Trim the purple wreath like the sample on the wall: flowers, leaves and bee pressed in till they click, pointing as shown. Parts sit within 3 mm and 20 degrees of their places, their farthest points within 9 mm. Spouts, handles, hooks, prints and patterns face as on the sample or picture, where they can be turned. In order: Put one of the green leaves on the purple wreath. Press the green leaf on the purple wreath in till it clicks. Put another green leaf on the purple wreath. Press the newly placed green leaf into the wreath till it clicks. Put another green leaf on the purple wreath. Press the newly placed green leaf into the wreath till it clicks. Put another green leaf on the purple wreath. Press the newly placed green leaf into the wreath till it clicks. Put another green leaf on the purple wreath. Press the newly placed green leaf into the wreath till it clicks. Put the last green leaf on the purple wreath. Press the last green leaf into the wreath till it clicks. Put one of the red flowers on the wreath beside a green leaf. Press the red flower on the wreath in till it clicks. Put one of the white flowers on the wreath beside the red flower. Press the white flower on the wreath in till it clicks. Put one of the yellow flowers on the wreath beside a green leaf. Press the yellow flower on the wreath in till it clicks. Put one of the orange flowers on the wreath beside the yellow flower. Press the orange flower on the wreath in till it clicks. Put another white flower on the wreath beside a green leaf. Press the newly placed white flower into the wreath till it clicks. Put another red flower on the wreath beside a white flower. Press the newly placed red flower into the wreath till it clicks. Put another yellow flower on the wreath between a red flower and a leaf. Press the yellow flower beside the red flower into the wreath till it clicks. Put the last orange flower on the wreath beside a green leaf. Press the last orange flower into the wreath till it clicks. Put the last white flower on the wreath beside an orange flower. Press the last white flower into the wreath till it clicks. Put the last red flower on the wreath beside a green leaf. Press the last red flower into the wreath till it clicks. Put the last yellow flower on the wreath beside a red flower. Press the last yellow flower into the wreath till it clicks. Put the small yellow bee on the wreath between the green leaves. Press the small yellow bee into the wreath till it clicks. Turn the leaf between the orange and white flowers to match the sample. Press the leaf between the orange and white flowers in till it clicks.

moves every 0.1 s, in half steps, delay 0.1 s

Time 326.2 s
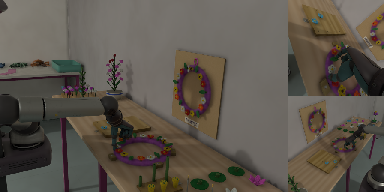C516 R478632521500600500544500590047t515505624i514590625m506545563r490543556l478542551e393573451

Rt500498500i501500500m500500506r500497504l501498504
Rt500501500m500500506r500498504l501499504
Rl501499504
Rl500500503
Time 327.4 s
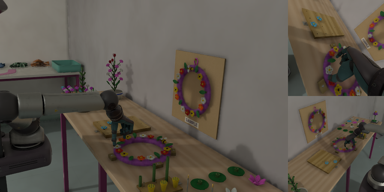C516 R478626521500600499544501590042t515507625i515584625m506544574r490540566l478539559e393571452

R529484531482526512500t500510500i500488500e539434555
R531486533480534512500t500509500i500488500
R529486531482542512500t500509500i500489500
R524490524486546510500t500510500i500495500
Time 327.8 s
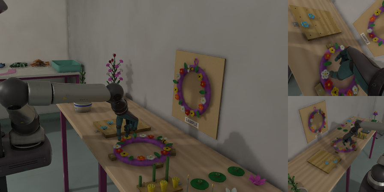C516 R483624525493599491555512583023t515519625i515570625m506544574r490540566l478539559e398561459

R518490518490548508500t500501499
R514494514492550506500t501511498i502487497m500499499r500500498l501500499
R508494512494550504500t500502500i500499500m500500501r500499500l501500500
R506496510496552502500t501512498i501490497m500500499r500500499l500500499
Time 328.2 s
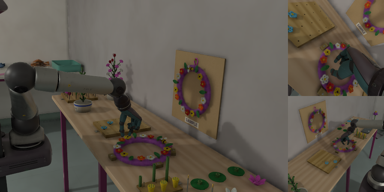C516 R485623528485598488574519565009t515528624i516560624m506544573r490540565l479539559e400550470

R502498508498552500500t500498501i499505501m500500501r500500501l500500501e483450556
R500500504500552500500t500499501i499504501e481454556
R498500504500550500500t499496501
R496500502500550498500
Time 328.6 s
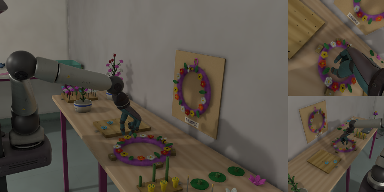C516 R486622529481598491589521541009t516529624i516563625m506544574r490540566l479539560e398542479

R494500502500550498500
R492500500500552496500
R492502498500552496500
R490502498500552494500
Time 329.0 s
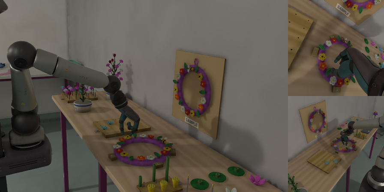C516 R485623530480598497597520515010t515529624i515564625m506544574r490540566l479539560e394535490

R490502498500550494500
R488502498500550494500e481474566
R488502498500550494500
R488504496498550494500
